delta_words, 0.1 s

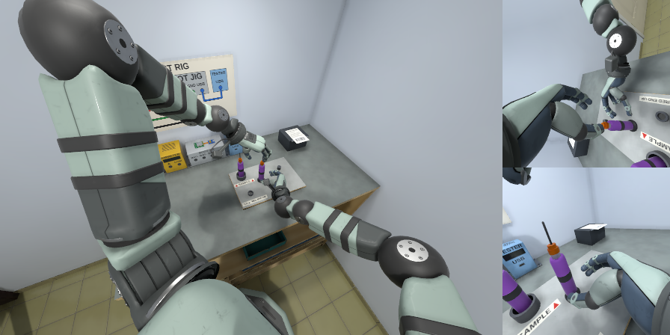R 68 553 449, -60 49 63, 72 0 69, 44, tips 13 11 104, 20 67 105, 6 68 105, -8 34 55. L 20 412 424, 12 96 26, -99 8 15, 39, tips 12 -14 104, 20 -65 105, 6 -66 105, -8 -34 55. Base. Head 39 47. Camera 611, 0 74 68, 100 0 0

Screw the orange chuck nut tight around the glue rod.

R right 16 up 12 near 16 tipaway 0 open 1t500500500i500500500m500500500r500500501 L left 2 up 1 near 4 tipaway 2 tipright 1 open 1t500500500i500500500m500500500r500500500 B500500500 E499500
